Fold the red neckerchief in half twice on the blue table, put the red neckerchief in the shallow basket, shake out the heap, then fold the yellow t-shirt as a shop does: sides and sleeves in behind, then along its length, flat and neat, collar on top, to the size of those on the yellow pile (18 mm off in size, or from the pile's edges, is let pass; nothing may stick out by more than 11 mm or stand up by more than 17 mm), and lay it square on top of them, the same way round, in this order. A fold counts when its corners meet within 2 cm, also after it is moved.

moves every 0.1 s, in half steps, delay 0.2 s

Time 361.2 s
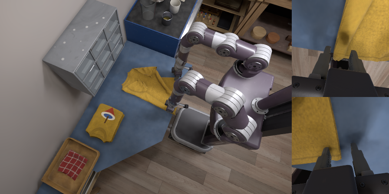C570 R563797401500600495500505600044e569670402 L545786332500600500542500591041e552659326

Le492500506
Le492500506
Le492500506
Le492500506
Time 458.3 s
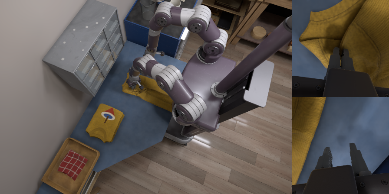C570 R507777420490599503475494597040e526651413 L477796380488599493587513548007e504677359

L506498499
L506496499
L504496500
hold
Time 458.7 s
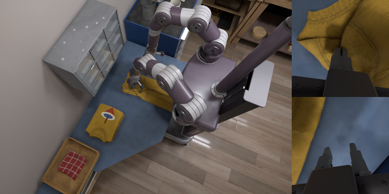C570 R507777420490599503475494597040e526651413 L478796380488599493587513548003e505677360

hold
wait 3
L501492497
L499486498503500496500
L498480496504500494500
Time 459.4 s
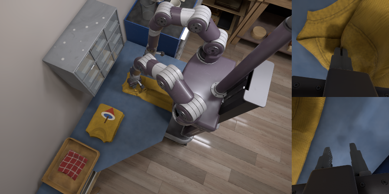C570 R507777420490599503475494597040e526651413 L478795380489599494587513548003e505676360

L496478497504500494500
L497480499504500494500
L499484498
L501490497501500497500
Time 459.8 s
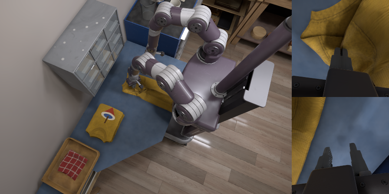C570 R507777420490599503475494597040e526651413 L477791380493600496587508548003e503672359

hold
hold
L500494500500498500500
L497490504501498497500
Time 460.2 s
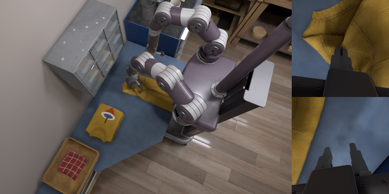C570 R507777420490599503475494597040e526651413 L477790380494600496588507548003e502671358

L496488506501498497500
L497486508503496496500
L497482508503496496500
L497482508503496496500
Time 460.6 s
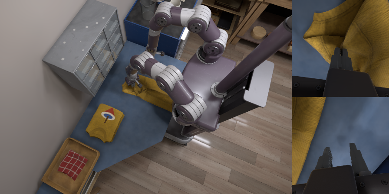C570 R507777420490599503475494597040e526651413 L476787382496600498586504550003e502669358

L497482508503496496500
L497482508501496497500
L496484506501496497500
L496486506
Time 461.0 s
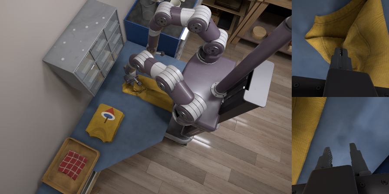C570 R507777420490599503475494597040e526651413 L475784384499600499585502553003e501667358

L496488506502498499500
L499490503502498499500
L500494500501498497500
hold
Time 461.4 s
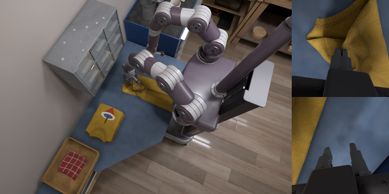C570 R507777420490599503475494597040e526651413 L475782385500600500584501554003e501666358

hold
hold
L497496499501496502500
L492494497501494502500
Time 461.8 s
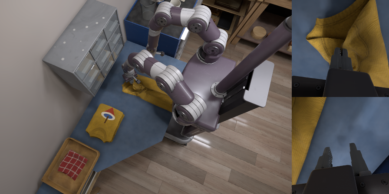C570 R507777420490599503475494597040e526651413 L475782385500600500584500555003e500666358

L488494497500492500500
L486494498500488500500
L487492500500488500500
L487492500500490500500
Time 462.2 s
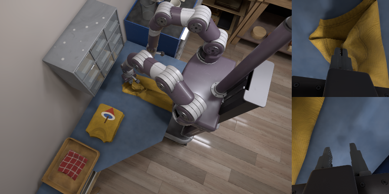C570 R507777420490599503475494597040e526651413 L472781385500600500580500561003e499666357

L488494499500490500500
L492496497500492500500
L495496498
hold
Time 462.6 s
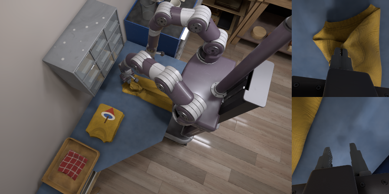C570 R507777420490599503475494597040e526651413 L469780385500600500576500565003e498666356

hold
hold
hold
hold
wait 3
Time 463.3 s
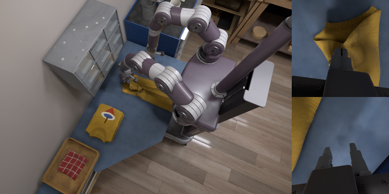C570 R507777420490599503475494597040e526651413 L469780385500600500576500565003e498666356

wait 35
L509500500
L514502502
L518502505
L520504504
L521506503
L519506502
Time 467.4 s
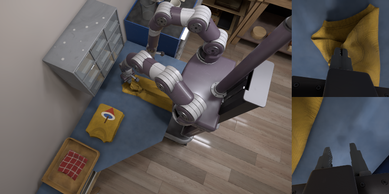C570 R507777420490599503475494597040e526651413 L472781386500600500576500565003e500666357

L516506501
L513508499
L507510497
L505510496499500503500
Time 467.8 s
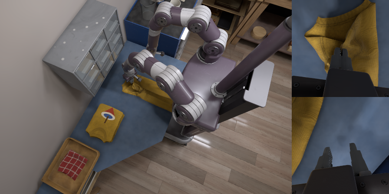C570 R507777420490599503475494597040e526651413 L475783386500600500576500565003e501667359

L504512494498500505500
L503516492496500506500
L502516490496500506500
L500514491496500506500
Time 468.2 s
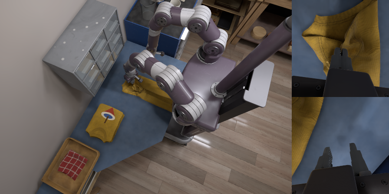C570 R507777420490599503475494597040e526651413 L476786385498600498576503565003e502669359

L498512492495500504500
L498510492495500504500
hold
hold
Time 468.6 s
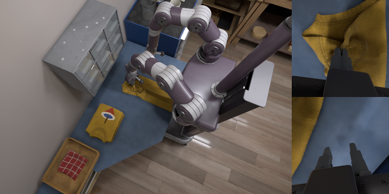C570 R507777420490599503475494597040e526651413 L476789384495600495576507565003e503672360

hold
R499496489503498507500 L501496497508500494500
R499492483505494515500 L499492498514502487500
R498490477507492521500 L496490495518504483500
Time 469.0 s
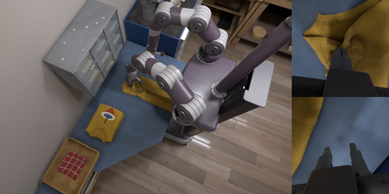C570 R507777420489599504474494596040e526651413 L476789384494600495576508565003e502672359

R495490471507492525500 L496488497522504481500
R496492469507492525500 L496488497524504480500
R496492467507490525500 L496488497524504480500
R496492467507488523500 L496488500524504480500
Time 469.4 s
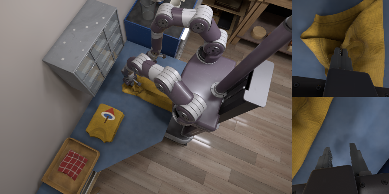C570 R506775415473596508471484594040e527651408 L475787383507599509577489563003e496671353

R495494465505488520500 L496488500524506480500
R493496466503490516500 L496488500522506481500
R494498468501490513500 L497490499521504484500
R491498467497488508500 L499490498517504485500
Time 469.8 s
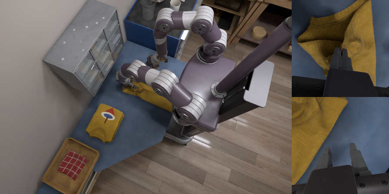C570 R505774407458590509466475591040e527653403 L474785383522594525576467556003e491673345

R490502465494484505500 L499492498514504487500
R489504463491482504500 L499494498511502490500
R489506461486478504500 L500496500508502494500
R485508458480476505500
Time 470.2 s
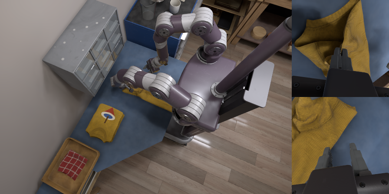C570 R502775399452588501457476587040e526655400 L473784383533587536573452549003e488677341

R485510458478474504500
R486510460477474502500
R488510464477476502500
R488510466477476502500
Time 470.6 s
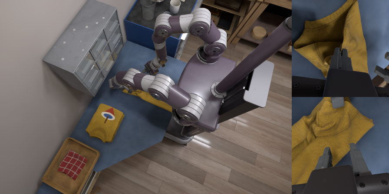C570 R499777391451585482444486582040e525659404 L473784383535586537573450548003e488678341

R492508468478478501500
R493508475482482500500
R493506481487486500500
R498502490491492500500
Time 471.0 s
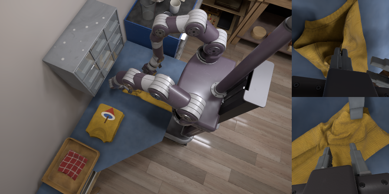C570 R496779384455580461431498573040e523664408 L473784383535586537573450548003e488678341

R500498496
hold
hold
hold
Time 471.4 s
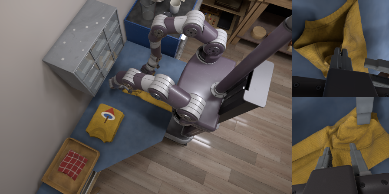C570 R495780382458578454428502569040e523665409 L473784383535586537573450548003e488678341

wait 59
R505500497501506497500 L502498499498504505500
R509502496502512495497 L504498498495508509500
R510502493501516493500 L504498498495510513500
R510502493500520491500 L502498499496512515500
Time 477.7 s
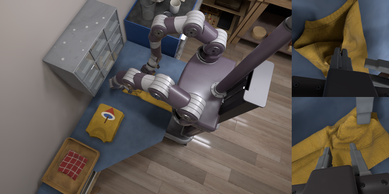C570 R496780382458579456430502571040e523665408 L473784383533587536575453547003e488677342

R512502492500522491500 L502498499496514515500
R514504491499524489500 L504500498494516516500
R514504491501526488500 L504498498497516517500
R514504491501530488500 L504500498496516515500
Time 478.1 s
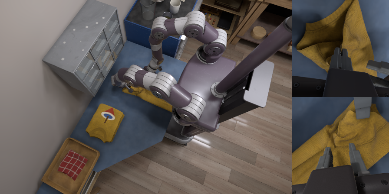C570 R498781380457582463442506581037e522664403 L473784383527592530583462541003e491673344

R515504491500530487500 L502498499497516512500
R515504489500530487497 L502498499499516512500
R515504489500532487500 L502500499500516509500
R516506488500532487500 L502500499500516509500
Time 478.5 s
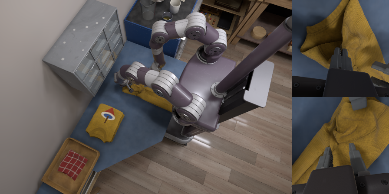C570 R501783378458587474465511593034e522663395 L473784383519595525592474529003e493671346

R515506491500532485500 L502498499500516509500
R515504491500532485500 L502498499501518506500
R515504491500530487500 L502500499501518506500
R515504491500530487497 L502500499501518506500
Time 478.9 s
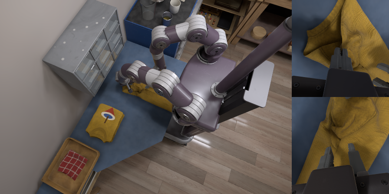C570 R504784377462591482487514598034e522662386 L473784383517596523596479519003e494671347

R515504491500528487497 L502498499501518506500
R514504491501526488500 L502498499501518506500
R514504491501524488500 L502498499500518504500
R512504492501522488500 L502498499502516504500
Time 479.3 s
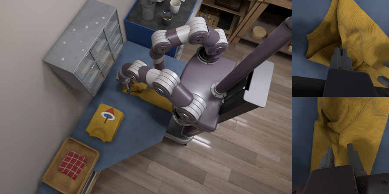C570 R507785375468594491510513599031e522661380 L473784383516597521598483505003e494671347

R510504493500520491500 L503500501502514504500
R510502493499518494500 L502500499502514504500
R509500496500514496500 L502498499501512502500
R507500497500510496500 L502498499500508500500
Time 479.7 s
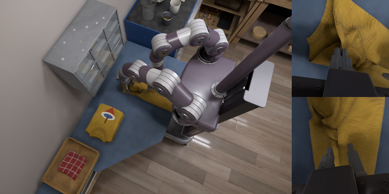C570 R509786373474597496528511595031e522661375 L473785383515597520599486493003e495671348

hold
hold
hold
hold
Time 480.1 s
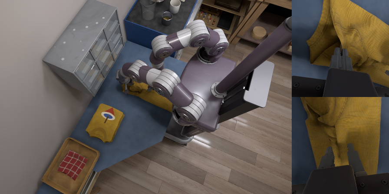C570 R510786372477597497534511594031e522661374 L473785383516597519598486488003e495671348

hold
L503496501
hold
L503498501
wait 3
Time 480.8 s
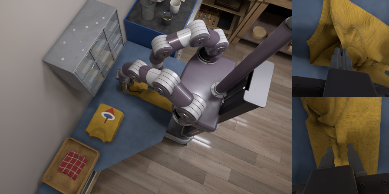C570 R510786373477597497534511594031e522661374 L473784383516597519598486489003e495671348

R502504499502500499500
R500510500 L503496501
R500514500501500497500 L501494502
R502516499 L502494504
R500516500 L502494504
R500518500501502497500 L502492504
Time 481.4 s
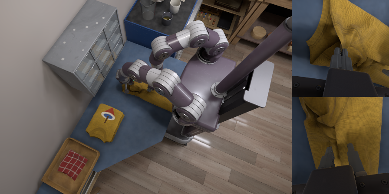C570 R510789373478598498534509594031e522664374 L473784383516597519598486489003e495671348

R500518500 L502492504
R500518500501500497497 L504494503
R502516499 L504494503
R502514499502500499500 L502494504
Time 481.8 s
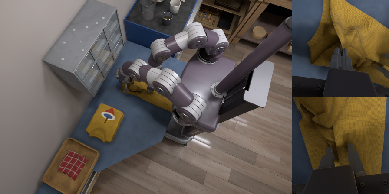C570 R510793372480598499535508593031e521668374 L473783384516597519598486489003e495670348

R500512500
R500508500 L503496501
R500504500
hold
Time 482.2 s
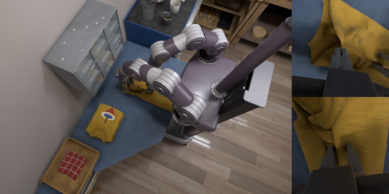C570 R509797372481598500535507594028e521671373 L473782385516597519598486489003e495669349

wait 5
R502500499
R502500499499500498495
R503500501
R504500503500500500495
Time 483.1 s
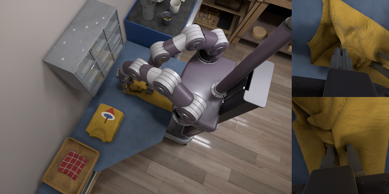C570 R509797372481598500535507594027e521671373 L473782385516597519598486489003e495669349

R504500505
R504500505500500500495
R504498505
R503498505500500500497
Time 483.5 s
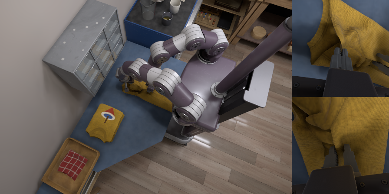C570 R510797373481598500535507594013e521671374 L473782385516597519598486489003e495669349

R503498505
R504498505501500502497
R504498505
R504498505500500500500
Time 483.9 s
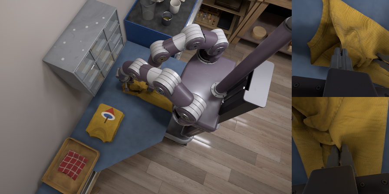C570 R510797374481598500535507594003e521671375 L473782385516597519598486489003e495669349

hold
R502498504
hold
R503498501
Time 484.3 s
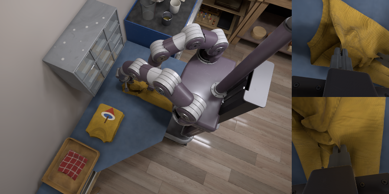C570 R510797375481598500535507594003e521671376 L473782385516597519598486489003e495669349

hold
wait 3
R503492501
R503484501
R503480501
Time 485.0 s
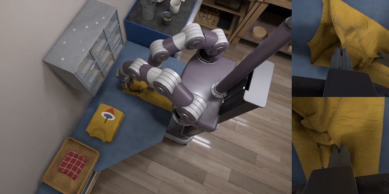C570 R511797375481598500535507594003e521670376 L473782385516597519598486489003e495669349

R504480500
R504482500
R504484500
hold
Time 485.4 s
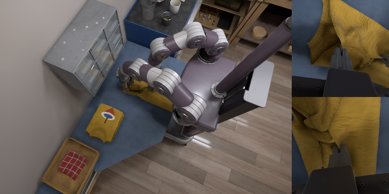C570 R511793376481598500535507594003e521666376 L473782385516597519598486489003e495669349

hold
hold
hold
hold
R504496503 L503498501
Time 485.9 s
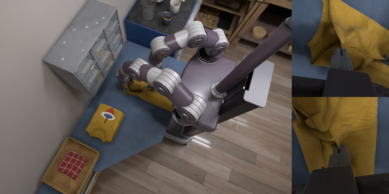C570 R511792376481598500535507594003e521665376 L473782385516597519598486489003e495669349

R507492506 L505498502501496502500
R510492507 L508500503501494502500
R511492506 L509500505500494500500
R512490507 L509498505500492500500
R513488509 L509500505500492500500
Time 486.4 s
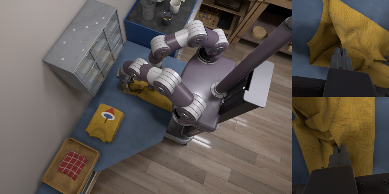C570 R512790377481598500535507594003e521664377 L474782385515597520599486491003e496669349

R515490508 L509500505500492500500
R515490508 L511500504500492500500
R513490509 L511498506500492500500
R513490509 L511500504500492500500
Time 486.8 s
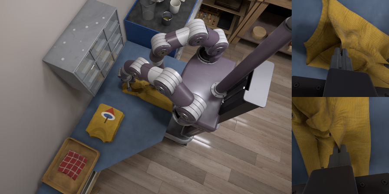C570 R515788379481598500535507594003e522662379 L476782387514597521599486498003e497668350

R511490508 L509500505500492500500
R512492507 L508500503500494500500
R510494507 L507500501500496500500
R506494504 L505498502500496500500
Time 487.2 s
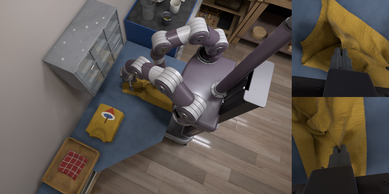C570 R517786381481598500535507594003e522661381 L478783388513597521599486503003e498668351

hold
hold
hold
hold
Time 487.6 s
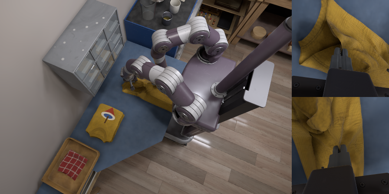C570 R518786382481598500535507594003e522660381 L478783388513597522599486506003e498668351

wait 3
R502502499 L500500496497502499500
R501506497 L501502493496502497500
R500508496502500499500 L500504491496502495500
R499510494 L498504490495502494500
R499512494 L497504488494502492500
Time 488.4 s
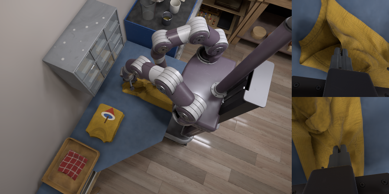C570 R518787381481598500535507594003e522661381 L478783387514597520599484505003e498669351

R499514494502500499500 L499506487492504493500
R499512494 L497506488492504493500
R502512495502502499500 L497504488492502493500
R500512496 L499504487494502492500
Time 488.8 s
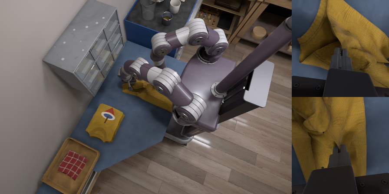C570 R517790380482598501535505594003e522664379 L477785385520597514598479503003e495672351

R500510496503500501500 L499504489495502494500
R500508496 L498502492496502495500
R500504496 L499502494496502495500
hold
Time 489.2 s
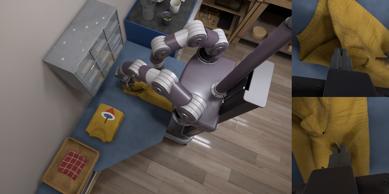C570 R517793379482598503535504593003e522667377 L476786382526596510596474503003e494675350

hold
hold
hold
hold
hold
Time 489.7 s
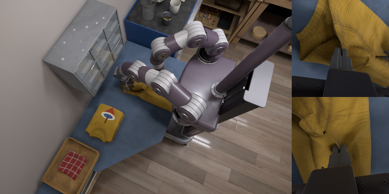C570 R517793379482598503535504593003e522667376 L476786382527596508596472503003e494677350

hold
hold
R502500499
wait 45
R502500499502500499500 L500498496
R501502497 L498500492498498501500
R497502495502500499500 L497502488496496500500
R499502494504500498500 L497504488
